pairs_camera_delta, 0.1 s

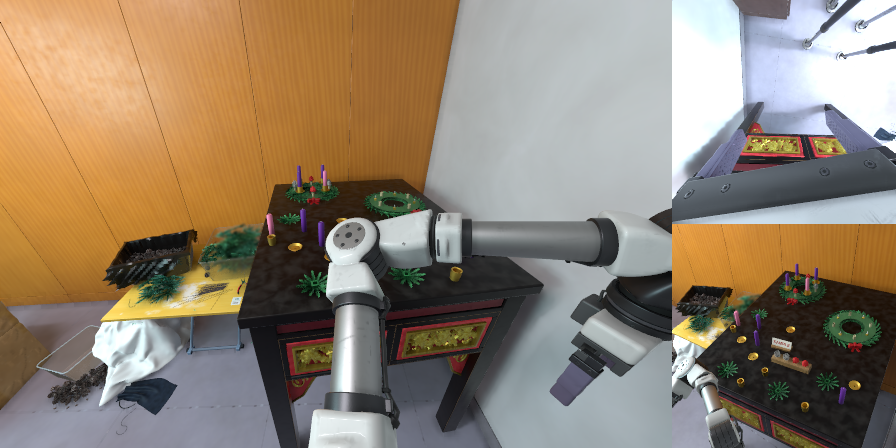R 361 217 331, 0 88 47, -92 19 -35, 110. Base. Head 19 28. Camera 487, 0 -88 -47

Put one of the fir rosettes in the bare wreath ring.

position x=+0 y=+0 z=+0 | base forward=+10 left=-6 turn_left=+0.7
